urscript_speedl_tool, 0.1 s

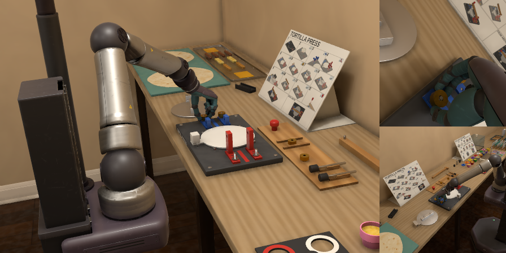R 7 637 1608, -1 100 0, 79 1 61, 22, tips 15 29 124, 23 66 125, 6 64 124, -10 40 65, -21 39 59. Base. Camera 682, -3 39 92, 100 7 0

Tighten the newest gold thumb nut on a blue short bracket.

speedl(in_tool([0.000, 0.000, 0.000, 0.00, 0.00, 0.00]), a=5)
rq_move(191)
set_thumb([0.000, 0.000, 0.000])
set_index([0.000, 0.000, 0.000])
set_middle([0.000, 0.033, 0.001])
set_ring([0.000, 0.000, 0.000])
set_little([0.000, 0.000, 0.000])
set_base([0.000, 0.000, 0.00])
